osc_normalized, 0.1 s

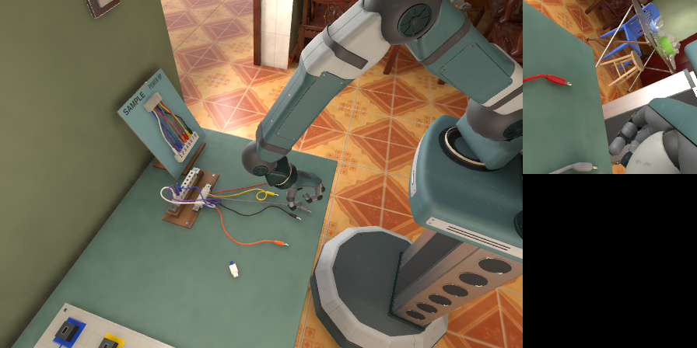R 361 173 30, -22 16 -96, -65 -76 2, 12, tips 17 28 107, 17 66 108, 6 43 74. Base. Camera 291 617 704, 26 -57 -78, -91 -42 1

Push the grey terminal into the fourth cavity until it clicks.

[0.000, 0.000, 0.000, -0.001, 0.004, -0.004, 0.75, 0.000, 0.000, 0.000, 0.000, 0.000, 0.000, 0.000, 0.000, 0.000, 0.000, 0.000, 0.000]
